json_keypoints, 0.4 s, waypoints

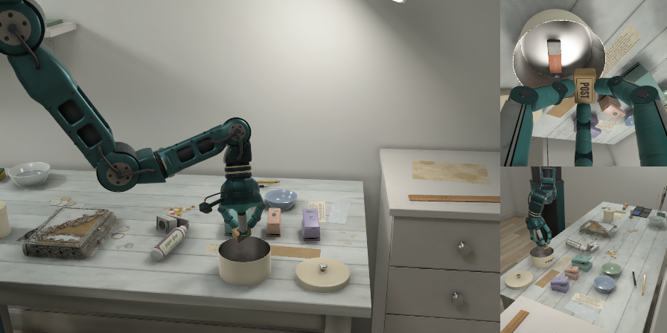R 486 -135 115, 23 25 -94, 52 79 33, 25, tips 0 -20 153, 20 11 152, -17 10 151. Camera -191 -1122 749, 54 76 -37, 81 -59 -3
{"arm": {"points": [458.6, -164.7, 228.3, 474.0, -152.6, 107.8, 497.2, -117.2, 122.7], "thumb": [0.0, -19.8, 152.7], "index": [19.7, 11.3, 152.2], "middle": [-17.0, 9.8, 151.5]}}

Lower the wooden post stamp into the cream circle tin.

{"arm": {"points": [460.4, -165.5, 177.6, 478.7, -147.3, 59.5, 494.2, -123.7, 69.3], "thumb": [1.0, -4.8, 145.6], "index": [4.7, -4.7, 143.2], "middle": [-9.0, 4.8, 147.5]}}
